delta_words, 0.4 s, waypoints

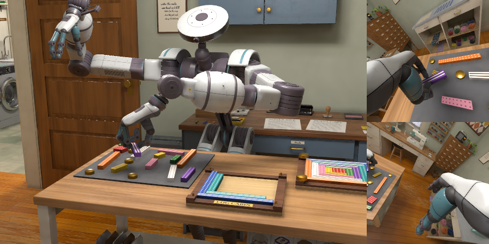R -489 125 1848, 0 100 0, -46 0 -89, 119, tips 21 -14 152, 30 130 154, 6 130 155. L -176 430 1447, -5 100 1, 96 4 28, 6, tips 24 -39 134, 26 -75 136, 9 -56 79. Base. Camera 1383, 0 23 97, 100 1 0

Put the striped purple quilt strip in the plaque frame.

R right 0 tipaway 0t500500500 L right 80 up 6 near 59 ccw 15 close 6t502491496i502510495m500500500 B500500500
